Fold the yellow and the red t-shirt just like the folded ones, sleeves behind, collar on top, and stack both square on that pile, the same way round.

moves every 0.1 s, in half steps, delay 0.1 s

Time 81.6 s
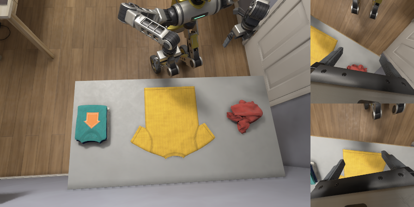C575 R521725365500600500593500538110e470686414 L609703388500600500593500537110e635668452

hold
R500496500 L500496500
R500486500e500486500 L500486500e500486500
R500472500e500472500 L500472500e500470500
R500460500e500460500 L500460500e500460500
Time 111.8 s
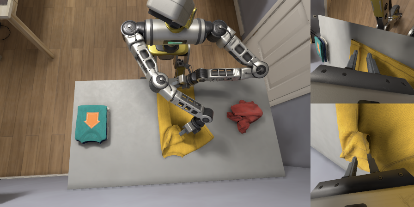C575 R547762275461587469576549542030e507703329 L535764348436576497576564503028e641710353

R510474512500510484500 L537480495501500489500
R510472512500510484504 L535478494500500487500
R509470514500510484500 L532476491500500487500
R507470512498510486500 L529476488501500486503e505464503
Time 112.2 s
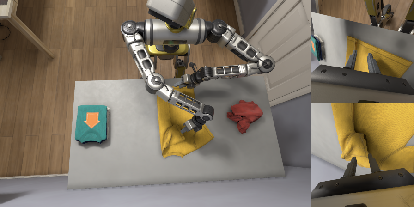C575 R549756278469591472584540536034e502700326 L543760346443582497582557503032e645703357

R506474513498510486500 L525478489501500489500
R505476512500508487500 L518480490501500489500
R502480509501506492500 L514484491
R501486507500504494500 L508488494500500494500
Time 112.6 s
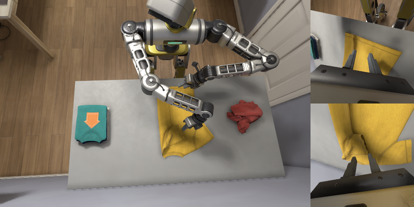C575 R550750280475593473589533531034e498697325 L547755344449586498586551503035e645698357

R501494504 L506494498
hold
L500500500
R500500500
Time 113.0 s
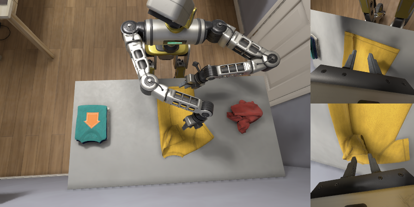C575 R550749281476593473590532530034e497697324 L548755344450587498587550504035e645697357

L502500499
R491498502500502497500 L516498497500498497500
R481496505503506495500 L533494496500498494500
R468494511505508491500 L553490492502496490500
R459492516507510489500 L571488485503494487500
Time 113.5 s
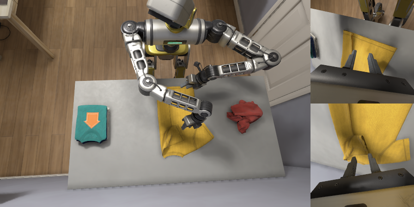C575 R548749282478594475592529528034e491696323 L552754343453588498588548505035e649696362

R454492523507512486500 L586486478503492485500
R454492529508514485500 L593486474504492483500
R456494535508516485500 L591488468505492481500
R461496538508516485500 L584490463505492481500
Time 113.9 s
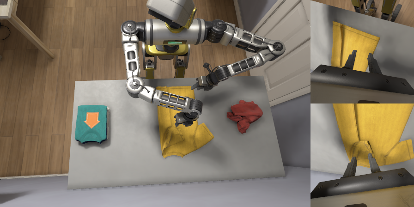C575 R538747287486597481596518520034e475697320 L571751338463593498592537511035e655695375

R468496540508516485500 L573492459505492481500
R476496543508514485500 L563494457503490482500e499488498
R485500547508514485500 L545496454503490482500
R490500550508514485500 L531498450503490482500
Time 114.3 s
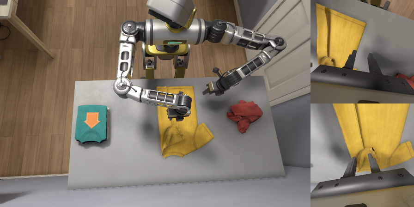C575 R532746296495599488599506510034e464700321 L585749330475597498595525518035e655693375

R494502555508510491500 L518502443504488483500
R500502562507504496500 L511502436503484487500
R508504574507500499500 L506504427501482489500
R511506585506500500500 L506508417501482489500e464486439
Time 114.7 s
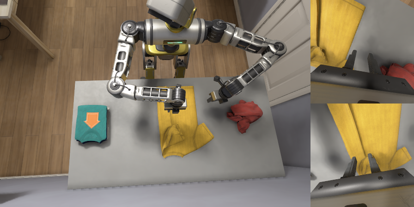C575 R531747308501600493600499504034e460702322 L589749317486599499595514528035e650691364

R515510592506500500500 L506510411502482490500
R518512592506500500500 L508510410502482490500
R522512589506500500500 L506512417501482489500
R523514580506500500500 L507514424499482490500
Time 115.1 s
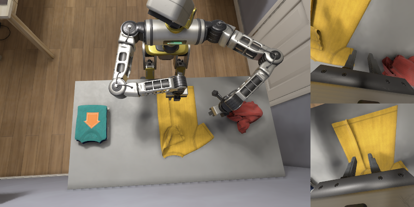C575 R534749328501600497600500504034e464705321 L590751298494600500591506541035e640690351

R527516566506500500500 L505516438501484492500
R534518553 L503518451499486493500
R546520542503500500500 L496520459499490496500
R559526536 L489524465499492498500
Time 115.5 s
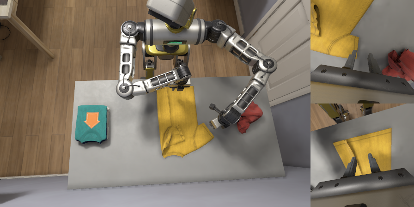C575 R541752341500600499600500504034e474707321 L591755286500600500586500551035e633691343

R573532530 L481530469500494500500
R577536527e577522514 L480534473500494500500
R573540522e574526519 L482538479
R564546517 L486540486500496500500
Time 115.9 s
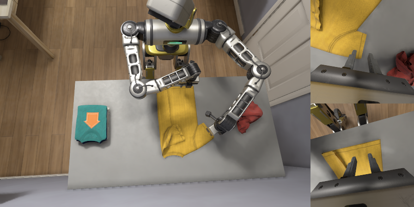C575 R556759347500600500600500504034e490712324 L587761279500600500584500555035e626695338

R547548510 L491542492
R529548504 L497540497497498500500
R518540500 L499534498497498500500
R510530499 L500526500
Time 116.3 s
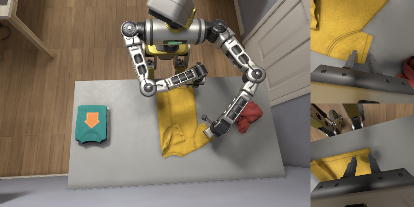C575 R565769349500600500600500504034e497716327 L586770278500600500583500556035e624699337

R503516500 L500514500
R500506500
hold
hold
